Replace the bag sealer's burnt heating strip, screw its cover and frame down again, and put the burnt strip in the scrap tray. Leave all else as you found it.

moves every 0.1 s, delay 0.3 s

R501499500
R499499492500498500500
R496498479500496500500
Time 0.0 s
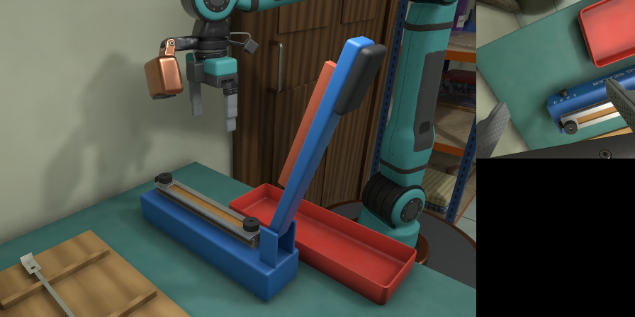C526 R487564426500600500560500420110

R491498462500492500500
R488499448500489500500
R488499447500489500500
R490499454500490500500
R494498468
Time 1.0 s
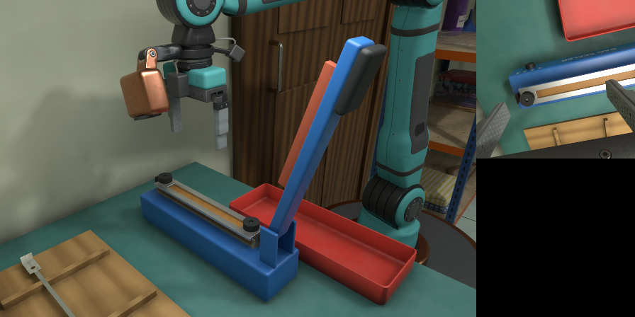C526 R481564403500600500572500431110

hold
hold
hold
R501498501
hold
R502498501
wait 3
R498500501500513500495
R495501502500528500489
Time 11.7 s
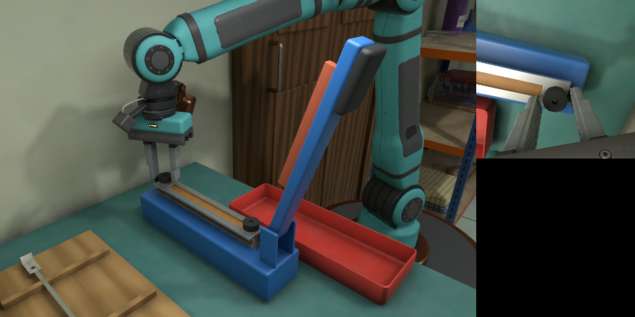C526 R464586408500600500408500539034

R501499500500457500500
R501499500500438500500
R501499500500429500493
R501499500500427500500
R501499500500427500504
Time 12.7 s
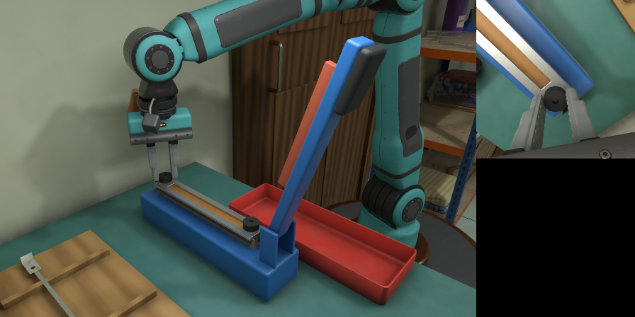C526 R464586408500600500408500461025

R501499501500427500500
R502499500500427500500
R502500500500427500500
R502500501500427500500
R502500501500427499500
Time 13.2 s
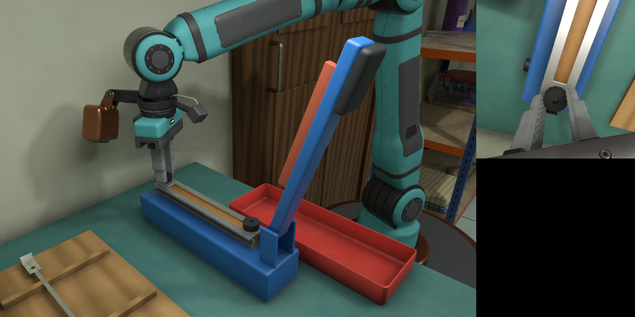C526 R463586408500600500487500401025

R501500501501427499500
R501500501501427499500
R501500501500427500500
R501500501500427500500
R501500501500427499500
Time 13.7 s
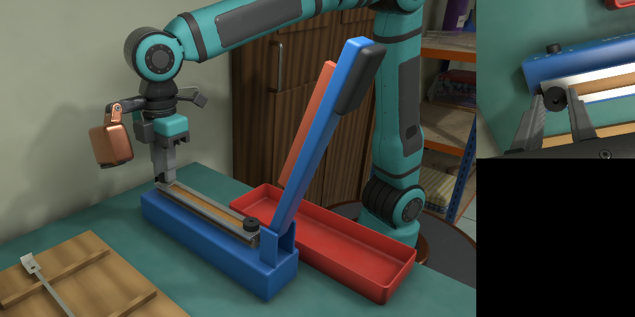C526 R464586408500600500573500431025

R501500501500427500500
R501500501500427500500
R501500501500427500500
R501500501501427500500
R501500501501431500500
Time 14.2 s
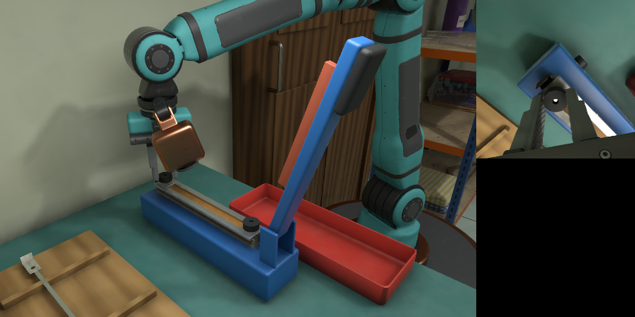C526 R464586408500600500592500539025

R501500501501450500500
hold
hold
hold
hold
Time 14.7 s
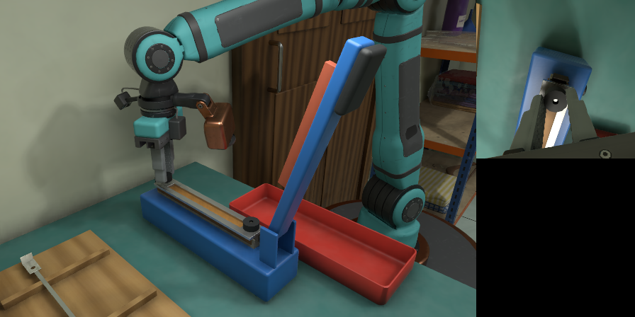C526 R464586408500600500519501598025

hold
R501500501501523500510
R501500501501547500500
R501500501500565500500
R501499500500571500500
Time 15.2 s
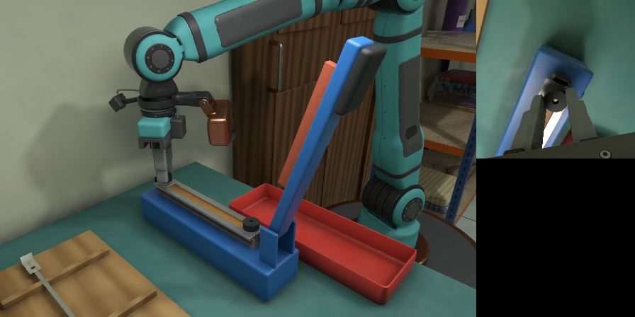C526 R464586408500600500511500599024

R501498500500573500500
R501498500500573500500
R501499500500573501500
R501499500500573501500
R501499500500573501500
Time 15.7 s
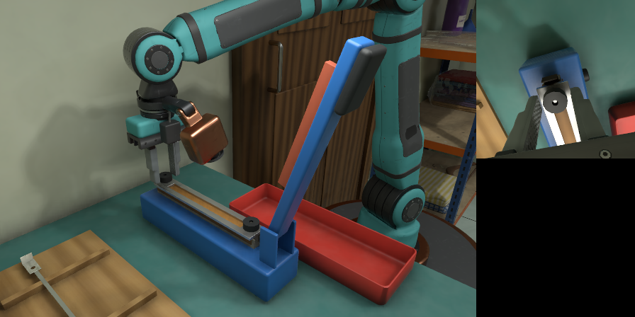C526 R464586408500600500580499561034

R501499500500573501500
R501498501500573501500
R501498501500573501500
R501498500500573501500
R501499500500573500500
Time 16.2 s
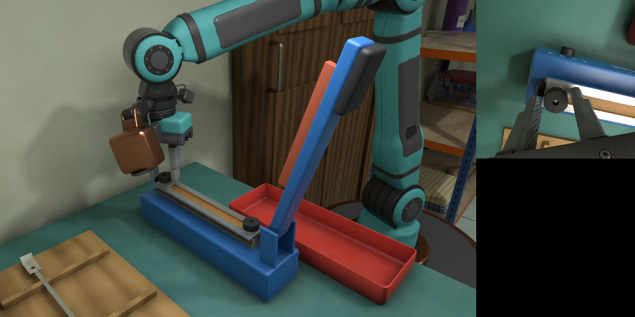C526 R464586408500600501592500461034

R501499500500573500500
R501499500500573500500
R501499500500573501500
R501499500500573501500
R501499500501573501500
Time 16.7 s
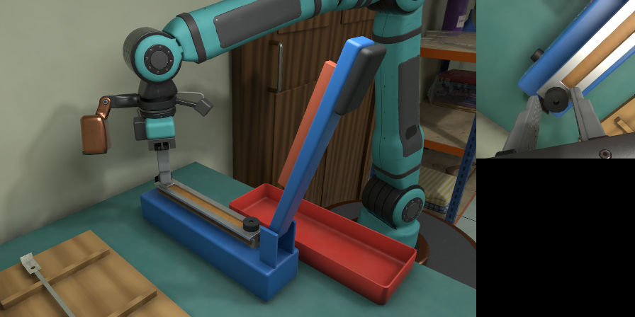C526 R464586408500600500512500401034

R501498500501573500500
R501499500500573500500
R501499500500573500500
R501499500500573500500
R501498500500573500500
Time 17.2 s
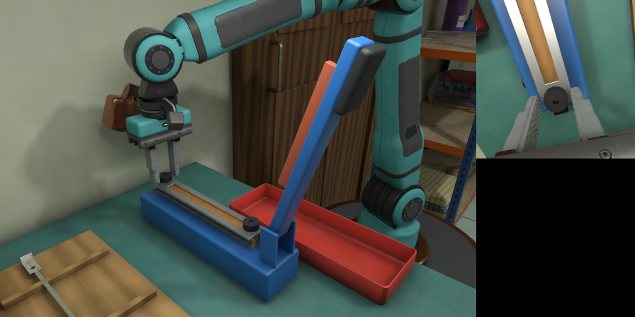C526 R464586408500600500420500440034

R501498500500573500500
R501499500500569500500
R501499500500549500500
R501499500500523500486
R501499500500487500500
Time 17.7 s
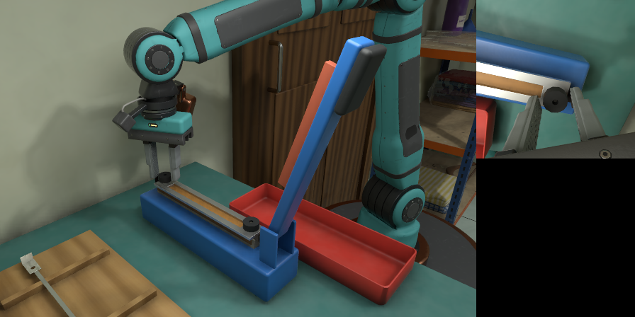C526 R464586408500600500408500539034

R501499501500457499500
R501499501500437499492
R501499501500429500500
R501499501500428500500
R501499500500427500500
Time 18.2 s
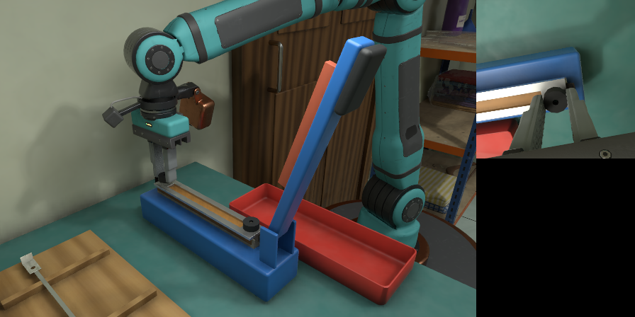C526 R464586408500600500419500559025

R501499500500427500500
R501499500500427500500
R501499501500427500500
R501499501500427500500
R501499501500427500500
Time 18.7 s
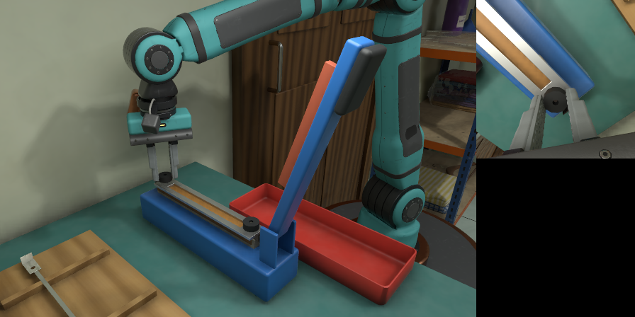C526 R464586408500600500404500471025

R501499501500427500500
R501499501500427500500
R501499501500427500500
R501499501500427500500
R501499501500427500500
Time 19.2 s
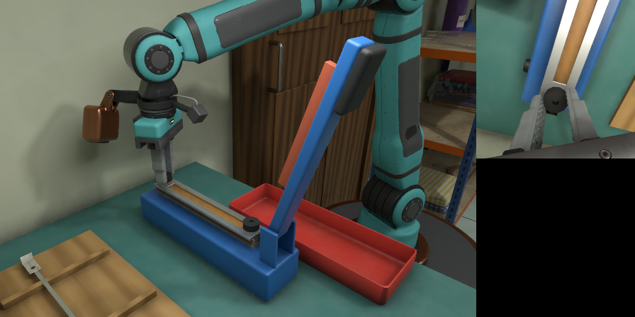C526 R464586408500600500487500401025

R501499501500427500500
R501499501500427500500
R501499501500427500500
R501499501500427500500
R501499501500427500500
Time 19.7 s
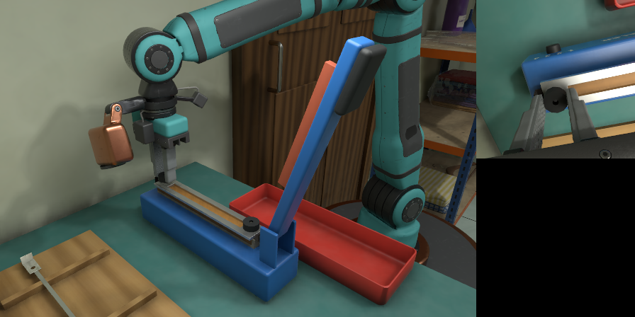C526 R464586408500600500573500431025

R501499501500427500500
R501499501500427500500
R501499501500427500500
R501499501500427500500
R501499501500431500500
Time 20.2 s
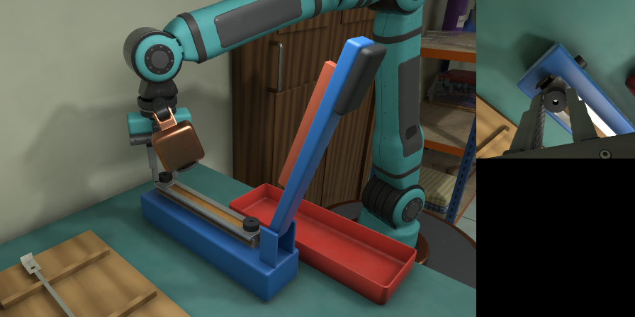C526 R464586408500600500596500529025

R501499501500450500500
hold
hold
R501499501500497500500
hold
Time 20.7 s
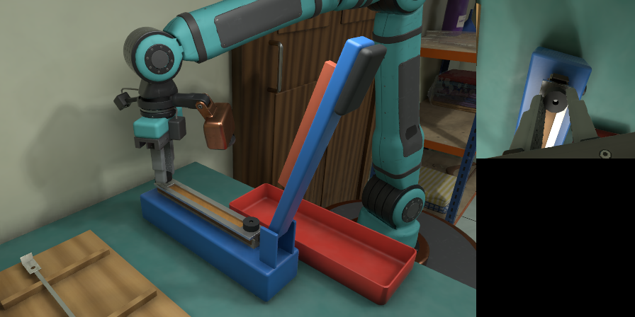C526 R464586408500600500519500598025

hold
hold
R501499501500524500510
R501499501500547500509
R501499501500566500500
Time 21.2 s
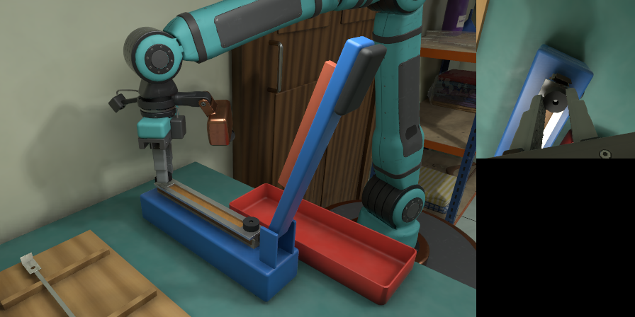C526 R464586408500600500510500600025

R501499500500571500500
R501499500500573500500
R501499500500573500500
R501499500500573500500
R501499500500573501500
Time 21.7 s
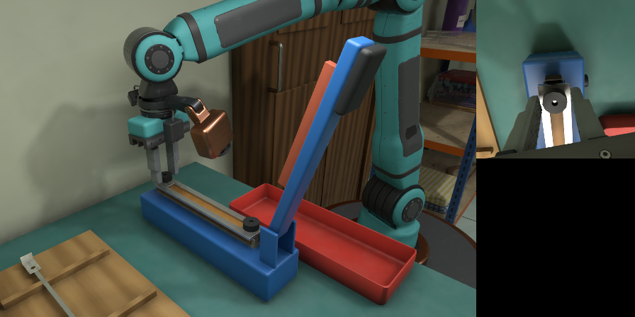C526 R464586408500600500565500576034

R501499500500573501500
R501498500500573501500
R501498500500573500500
R501498500500573500500
R501499500500573500500
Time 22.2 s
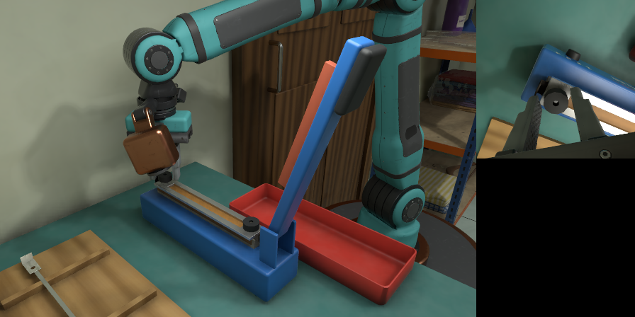C526 R464586408500600500598500481034

R501499500500573501500
R501499500500573501500
R501499500501573501500
R501499500501573500500
R501499500500573500500
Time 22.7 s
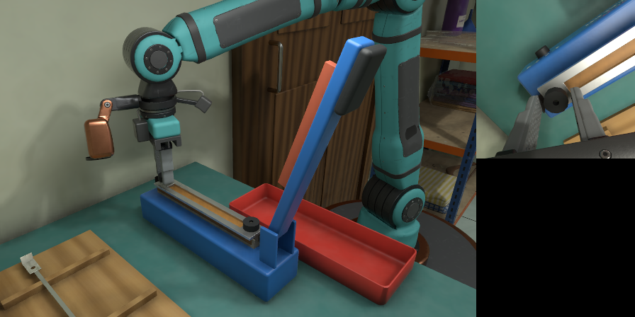C526 R464586408500600500533500406034

R501499500500573500500
R501498501500573500500
R501498500501573500500
R501499500501573500500
R501499500500573500500
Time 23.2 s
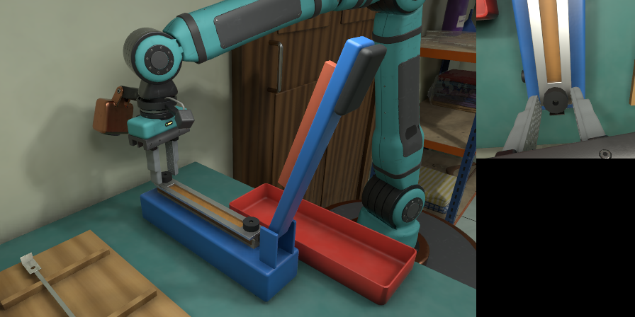C526 R464586408500600500435500424034

R501499500500573500500
R501498500500573500500
R501499500500569500500
R501499500500549500500
R501499500500523500486
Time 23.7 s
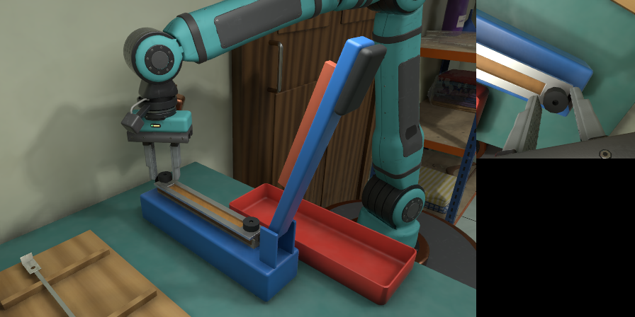C526 R464586408500600500400500509034

R501498500500487500500
R501499500500457500500
R501499500500438500500
R501499500500430500500
R501499500500427500490
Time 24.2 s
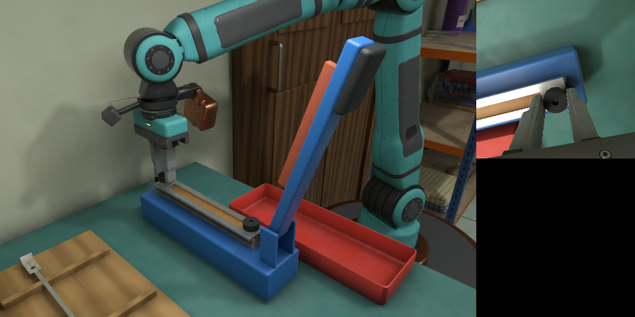C526 R464586408500600500428500570026

R501499500500427500500
R501499500500427500500
R501499500500427500500
R501499500500427500500
R501499501500427500500
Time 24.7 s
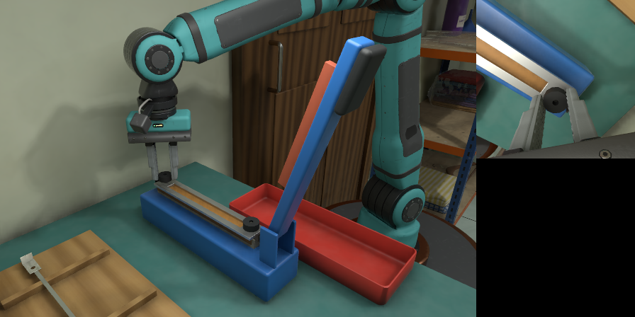C526 R464586408500600500402500482026

R501499501500427500500
R501499501500427500500
R501499501500427500500
R502499501500427500500
R502499501500427500500
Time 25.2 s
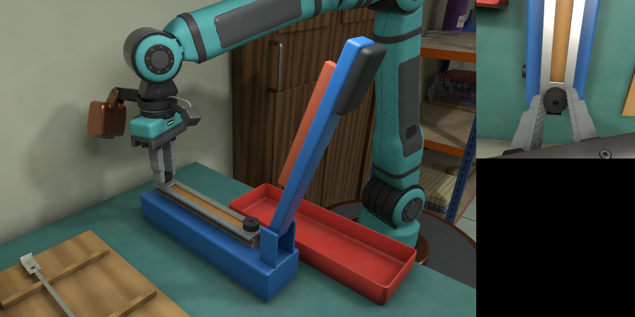C526 R463586408500600500467500406026

R502499501500427500500
R501499501500427500500
R501499501500427500500
R501499501500427500500
R501499501500427500500
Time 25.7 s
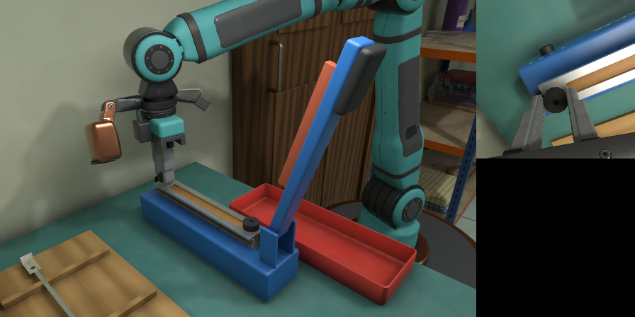C526 R464586408500600500565500424026

R501499501500427500500
R501499501500427500500
R501499501500427500500
R501499501500427500500
R501499501500427500500
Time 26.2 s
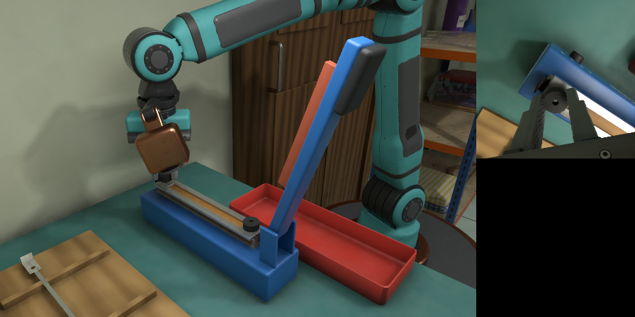C526 R464586408500600500598500518026

R501499501500431500500
R501499501500450500500
R501499501500472500500
hold
hold
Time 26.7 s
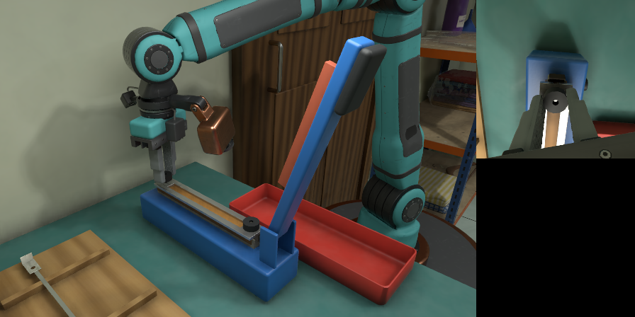C526 R464586408500600501534499594026

hold
hold
R501499501500524500510
R501499501500547500508
R501499500500565501500
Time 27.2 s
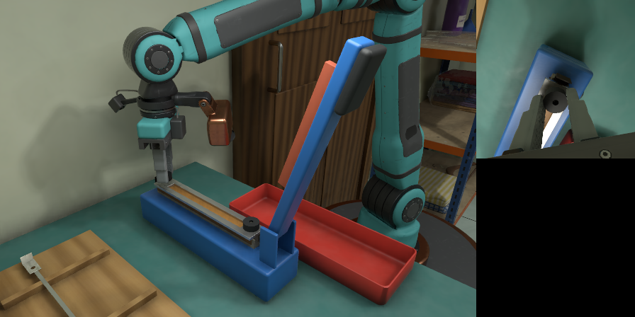C526 R464586408500600501510499600026

R501499500500571501500
R501499500500573501500
R501499500499573501500
R501499500499573501500
R501499500500573500500
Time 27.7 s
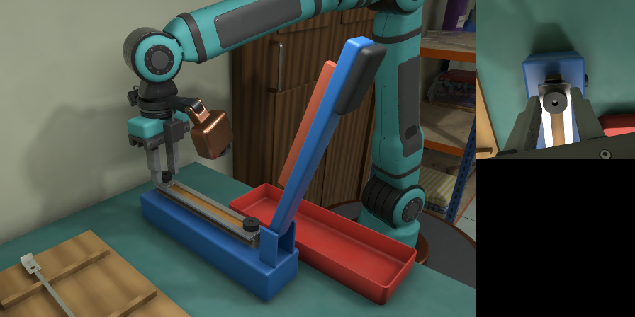C526 R464586408500600501565499576034

R501498501500573500500
R501499500500573500500
R501499500500573501500
R501499500500573501500
R501498500500573501500
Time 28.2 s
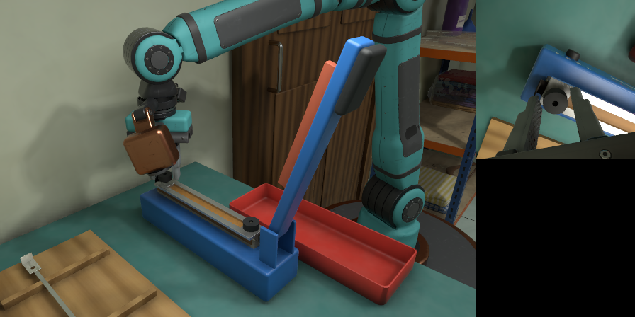C526 R464586408500600501600500492034

R501498500500573501500
R501498500500573501500
R501499500500573500500
R501499500500573500500
R501499500500573500500
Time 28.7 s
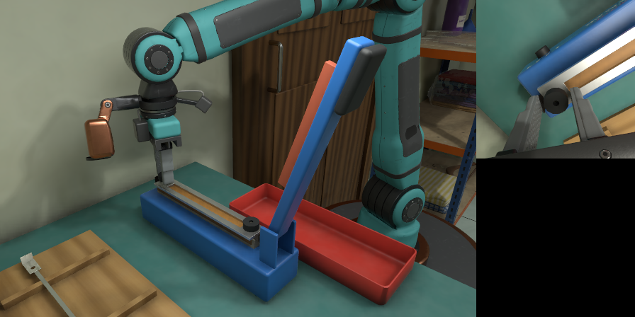C526 R464586408500600500533500406034

R501499500501573500500
R501499500501573500500
R501499500501573500500
R501499500500573500500
R501498500500573500500
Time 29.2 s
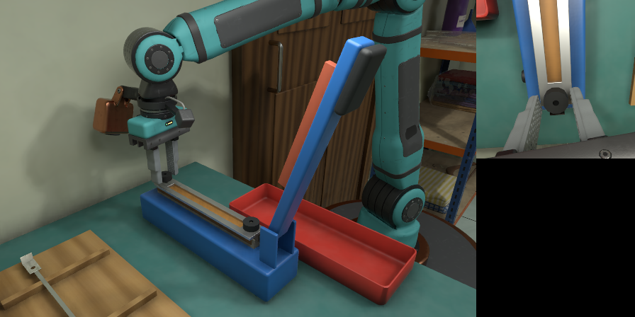C526 R464586408500600500435500424034

R501498500500573500500
R501499500500573500500
R501499500500569500500
R501499501500550500500
R501498501500524500486
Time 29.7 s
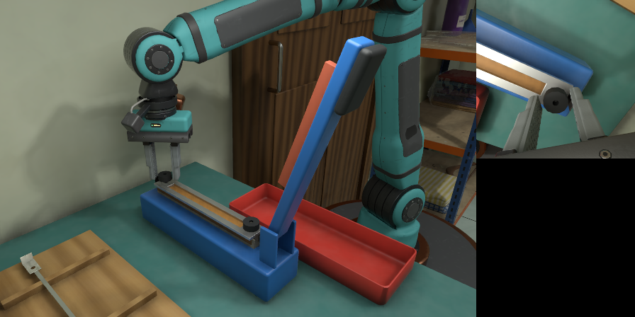C526 R464586408500600500402500519034

R501499501500488500500
R501499500500459500500
R501499500500441500500
R501499500500434500500
R501499500500433500490
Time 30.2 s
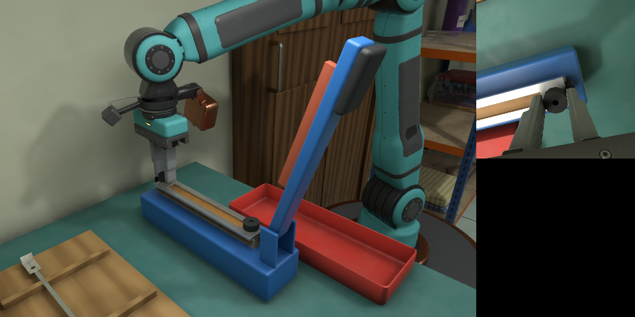C526 R464586408500600500429500570026

R501499500500432500500
R501499500500432500500
R501499500500432500500
R501499500500432500500
R501499500500432500500
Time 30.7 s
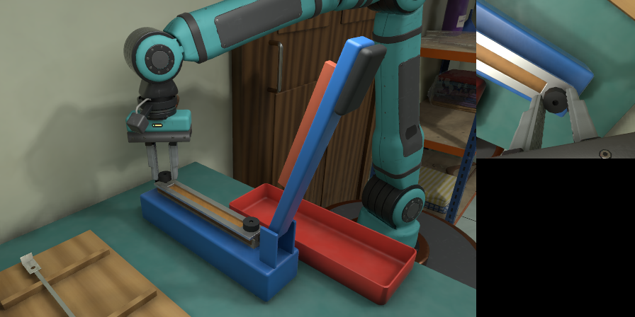C526 R464586408500600500401500488026

R501499500500432500500
R502499500500432500500
R502499501500432500500
R502499501500432500500
R502499501500431500500
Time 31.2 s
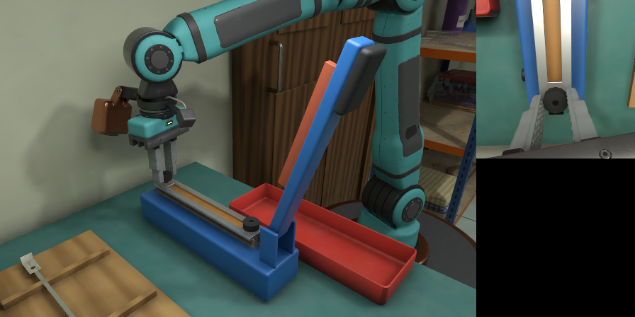C526 R463586408500600500454500411026

R502499501500431500500
R502499501500432500500
R502499501500432500500
R502499501500432500500
R501499501500432500500
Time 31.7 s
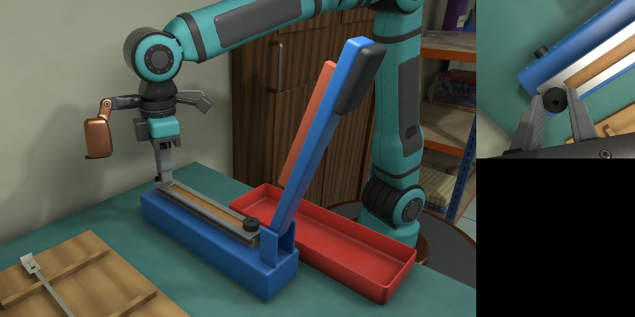C526 R463586408500600500549500413026

R501499501500432500500
R501499501500432500500
R501499501500432500500
R501499501500432500500
R501499501500432500500
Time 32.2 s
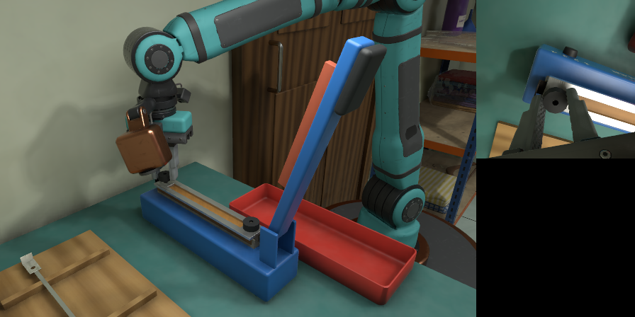C526 R464586408500600500600500491026

R501499501501435500500
R501497501501453500500
R501496501
hold
hold
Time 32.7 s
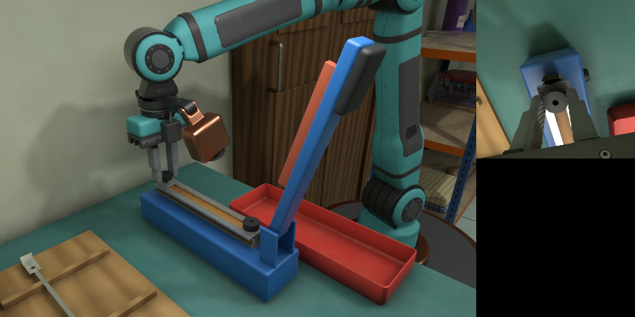C526 R464586408500600500564500577026

hold
R501498500500500500500
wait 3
R501491500
R501483501500502500500
R501479505500511500500
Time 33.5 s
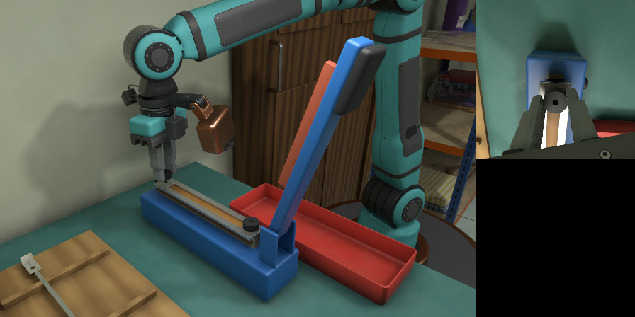C526 R464585408500600500545500589026

R502480509500522500500
R503488514500536500500
R504497518500545501500
R504503521500551501500
R504506522500553501500
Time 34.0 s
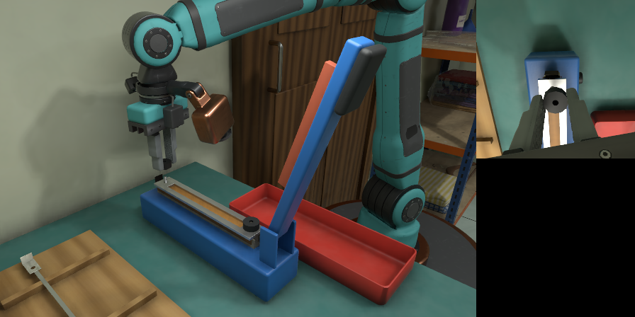C526 R464580409500600500554500584026

R504507522500553500500
R504509521500553500500
R504511521500553500500
R504512521500554501500
R504516521500554501500
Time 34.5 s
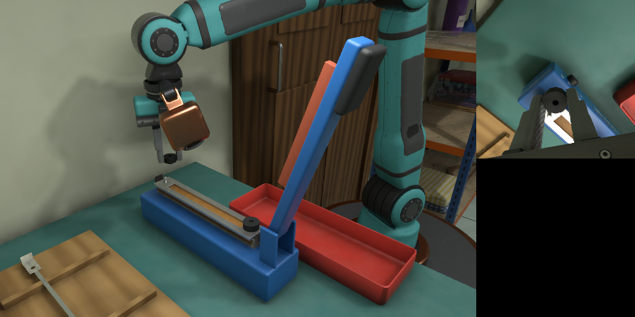C526 R465581418500600500597500523026

R504520521500554501500
R504529522500554500500
R504537521500552500500
R504543518501544500500
R503543513501533500500
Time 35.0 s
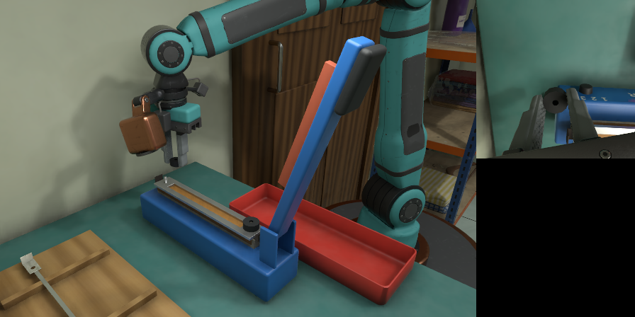C526 R466588426500600500585500448026

R502535507500520501500
R502524503
R502515501
R501509501
R501505500
